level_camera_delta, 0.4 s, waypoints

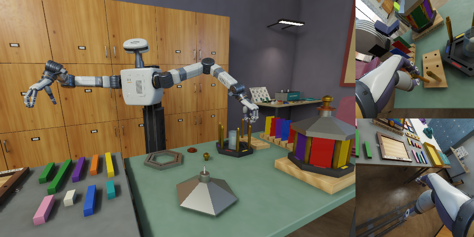R -734 86 906, 0 100 0, -36 0 -93, 96, tips 15 -12 123, 21 106 124, 4 106 125, -13 107 122, -28 104 102. L 434 248 1001, 0 100 0, -62 0 78, 6, tips 15 -35 124, 24 -57 125, 7 -55 125, -10 -40 61, -21 -39 55. Base. Camera 368, -1 21 98, 100 4 0

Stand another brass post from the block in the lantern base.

L500486500500500500494t501492498i499505498m500504498r500500497l500500498 B500500500
